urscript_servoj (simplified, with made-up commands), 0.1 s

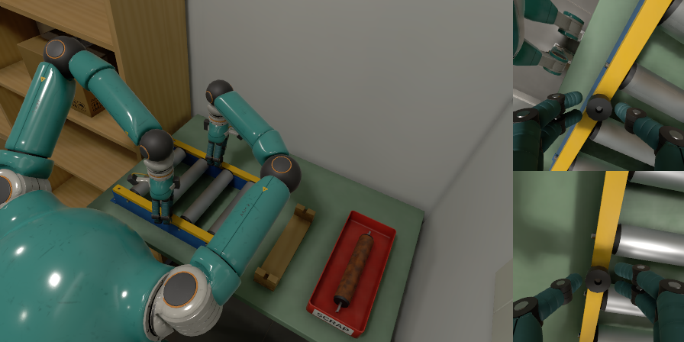R joints 131 38 -76 75 102 -96 -126, 556 6 94, 0 0 -100, -98 -22 0, 36, tips 0 -27 145, 12 26 146, -12 26 146. L joints 158 48 -96 128 -58 68 128, 306 6 93, 0 0 -100, 90 43 0, 37, tips 0 27 145, 12 -26 147, -12 -26 146. Torso joints 333. Base. Camera -118 -433 861, 64 29 -71, 49 -87 9
right: servoj([2.2778, 0.6594, -1.3330, 1.3095, 1.7782, -1.6688, -2.1979])
right: rq_move(181)
right: set_thumb([0.000, -0.027, 0.145])
right: set_index([0.012, 0.026, 0.146])
right: set_middle([-0.012, 0.026, 0.146])
left: servoj([2.7617, 0.8364, -1.6675, 2.2341, -1.0141, 1.1798, 2.2373])
left: rq_move(181)
left: set_thumb([0.000, 0.027, 0.145])
left: set_index([0.012, -0.026, 0.147])
left: set_middle([-0.012, -0.026, 0.146])
set_torso([0.333])
set_base([0.000, 0.000, 0.0000])

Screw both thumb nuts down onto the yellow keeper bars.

right: servoj([2.2673, 0.6573, -1.3216, 1.3094, 1.7684, -1.6736, -2.5461])
right: rq_move(209)
right: set_thumb([0.000, -0.020, 0.143])
right: set_index([0.012, 0.022, 0.145])
right: set_middle([-0.012, 0.022, 0.145])
left: servoj([2.7245, 0.8369, -1.6387, 2.2337, -1.0370, 1.2028, 2.6022])
left: rq_move(207)
left: set_thumb([0.000, 0.022, 0.144])
left: set_index([0.012, -0.021, 0.146])
left: set_middle([-0.012, -0.022, 0.146])
